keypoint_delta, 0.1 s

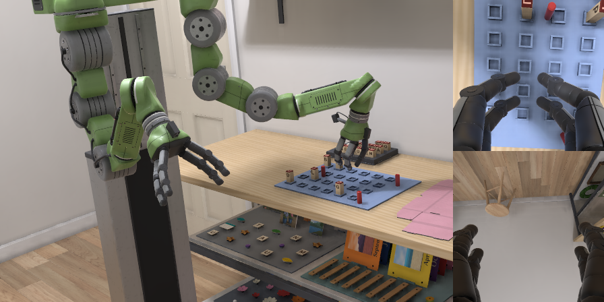R -115 435 1256, 44 71 -55, 78 0 63, 126, tips 18 -74 147, 18 74 147, -18 74 147, -18 -74 147. L 320 628 1884, -19 96 21, 73 0 69, 21, tips 18 19 146, 18 -19 147, -18 -19 146, -18 19 147. Base. Camera 1518, -3 28 96, 99 10 0

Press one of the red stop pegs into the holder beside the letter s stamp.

R500500500500500500500500500 L496500435504500503497500497t500500500i500500500m500500500r500500500 B500500500
